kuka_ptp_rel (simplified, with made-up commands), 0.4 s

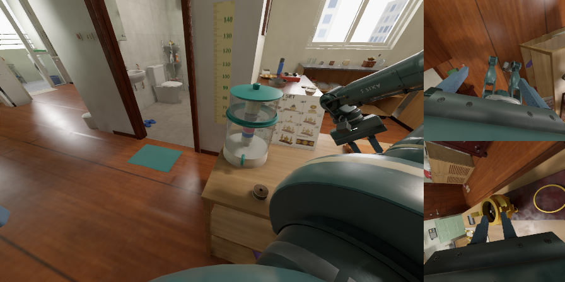R joints 14 131 -59 100 -72 95 -136, 58 -624 233, -75 -2 -66, 62 35 -71, 28. L joints 107 43 -64 119 -59 115 -94, 314 160 360, 0 0 -100, 0 -100 0, 110. Torso joints 341. Base. Head -37 36. Camera 99 -52 525, 65 -49 -59, -60 -80 0

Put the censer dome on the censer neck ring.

R: PTP_REL {A1 0.46, A2 1.07, A3 -0.11, A4 0.14, A5 0.23, A6 0.47, A7 -0.83}
R: GRIP(44.0)
